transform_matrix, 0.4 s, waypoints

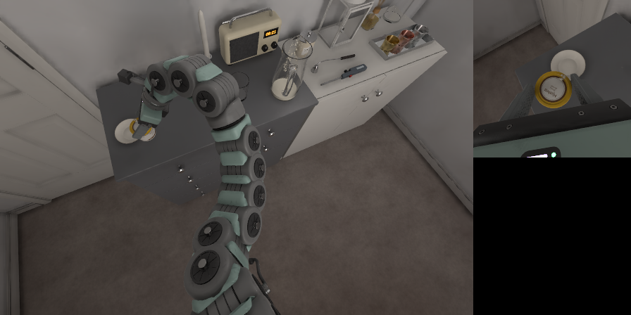R 667 204 140, 11 63 -77, 98 -18 0, 71. Base. Camera 274 -15 677, 35 -9 -93, -26 -97 0
matrix: 0.141 0.983 0.114 0.667 0.754 -0.182 0.632 0.204 0.642 -0.003 -0.767 0.140; gripper: 0.071
base: 0.000 0.000 0.000

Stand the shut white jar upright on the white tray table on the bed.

matrix: 0.141 0.983 0.115 0.667 0.753 -0.182 0.632 0.204 0.643 -0.003 -0.766 0.141; gripper: 0.058
base: -0.002 -0.005 -0.012
